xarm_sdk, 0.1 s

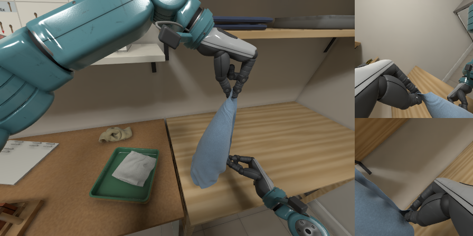R 376 -242 173, 63 78 -7, 78 -63 -1, 0, tips 15 41 125, 17 53 126, 6 44 73. L 399 -198 427, -6 -25 -97, 23 94 -26, 0, tips 12 -41 124, 17 -49 125, 6 -45 62. Base. Head -12 38. Camera 178 -18 551, 77 -16 -62, -21 -98 0
right.set_servo_cartesian([375.9, -241.5, 172.7, -175.2, -86.1, 46.4])
right.set_gripper_position(0)
right.move_thumb(15.2, 40.8, 125.0)
right.move_index(16.7, 52.5, 125.9)
right.move_middle(6.3, 43.5, 73.1)
left.set_servo_cartesian([398.6, -197.7, 427.4, -164.9, 0.0, 166.3])
left.set_gripper_position(0)
left.move_thumb(11.9, -40.9, 124.4)
left.move_index(17.2, -48.6, 124.8)
left.move_middle(6.2, -45.1, 62.5)
base.move(0.0, 0.0, 0.0)
head.move(-12.0, 38.1)

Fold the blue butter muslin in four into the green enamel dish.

right.set_servo_cartesian([375.9, -241.6, 172.6, -175.1, -86.1, 46.3])
right.move_thumb(19.2, 71.8, 108.9)
right.move_index(22.7, 21.5, 108.9)
right.move_middle(6.3, 43.5, 70.1)
left.set_servo_cartesian([398.4, -197.4, 427.6, -164.9, 0.0, 166.4])
left.set_gripper_position(2)
left.move_thumb(18.7, -72.7, 109.3)
left.move_index(23.3, -19.3, 107.7)
left.move_middle(6.2, -44.8, 63.1)
base.move(0.0, -0.2, 0.0)
head.move(-12.1, 38.1)
